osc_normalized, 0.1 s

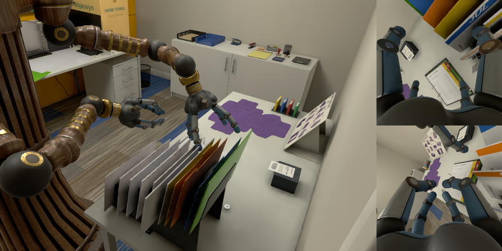R 553 240 321, 67 67 -33, -36 -10 -93, 28, tips 0 -24 179, 24 0 179, 0 24 179, -24 0 178. L 802 208 324, 50 -10 -86, -20 -98 0, 195, tips 0 109 179, 110 0 179, 0 -110 179, -110 0 179. Base. Camera 988 -654 896, -27 81 -53, 93 35 6

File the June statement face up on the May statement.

[0.034, -0.117, 0.079, -0.039, -0.061, 0.071, 0.71, 0.000, 0.000, 0.000, 0.000, 0.000, 0.000, 0.000, 0.000, 0.000, 0.000, 0.000, 0.000, 0.000, 0.000, 0.000, 0.000, 0.000, 0.000, -1.00, 0.000, 0.000, 0.000, 0.000, 0.000, 0.000, 0.000, 0.000, 0.000, 0.000, 0.000, 0.000, 0.000, 0.000, 0.000]
